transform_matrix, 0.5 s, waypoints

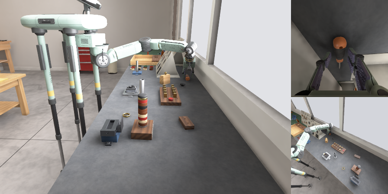R 844 223 38, -3 46 -89, -100 -7 0, 48. Base. Camera 877 -1285 417, -22 91 -36, 97 24 0
matrix: 0.067 -0.997 -0.031 0.844 -0.883 -0.074 0.464 0.223 -0.466 -0.003 -0.885 0.038; gripper: 0.048
base: 0.000 0.000 0.000

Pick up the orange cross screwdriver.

matrix: 0.066 -0.997 -0.033 0.844 -0.881 -0.074 0.466 0.223 -0.468 -0.002 -0.884 0.029
